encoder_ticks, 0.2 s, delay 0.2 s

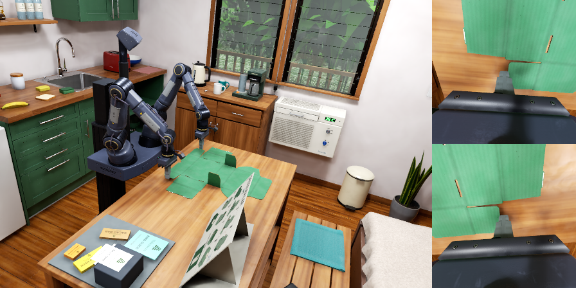R joints -19 21 -16 116 -23 45 21, 400 -209 25, 3 -2 -100, -2 -100 2, 0. L joints -6 22 1 115 -30 48 27, 405 194 25, 3 2 -100, -1 -100 -2, 0. Torso joints 441. Base. Camera 1082 -1385 899, -31 84 -44, 92 39 10
1832,2286,1864,3370,1791,2562,2284,0,1978,2295,2063,3358,1712,2594,2360,0,441,0,0,2048

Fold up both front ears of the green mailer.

1799,2254,1888,3340,1817,2634,2300,0,1948,2266,2091,3328,1749,2658,2367,1,441,0,0,2048
